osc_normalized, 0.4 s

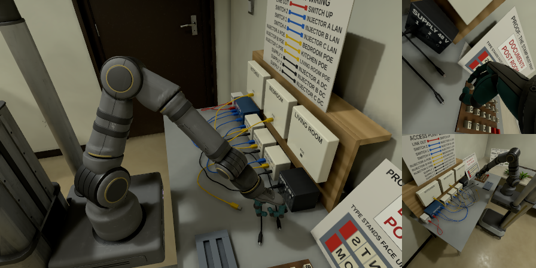R 475 -63 855, -3 -12 -99, 97 -26 0, 6, tips 15 27 90, 15 53 92, 5 37 62. Base. Camera 267 -468 1455, 8 81 -58, 99 -14 -7

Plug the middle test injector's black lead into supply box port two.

[-0.002, -0.003, 0.002, 0.000, 0.000, 0.000, 0.86, 0.000, 0.000, 0.000, 0.000, 0.000, 0.000, 0.000, 0.000, 0.000, -0.054, 0.270, -0.003]
